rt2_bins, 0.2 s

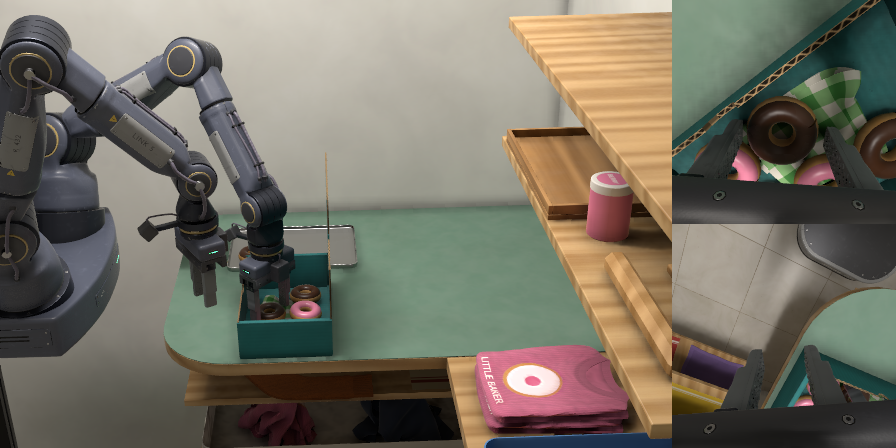R 387 -200 182, 0 0 -100, -50 87 0, 35. L 484 0 31, 0 0 -100, 66 75 0, 71. Base. Camera 605 -1617 1000, 1 90 -44, 100 -2 -2

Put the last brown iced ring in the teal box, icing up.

0 128 128 128 128 128 128 173 127 128 157 128 128 128 90 128 128 128
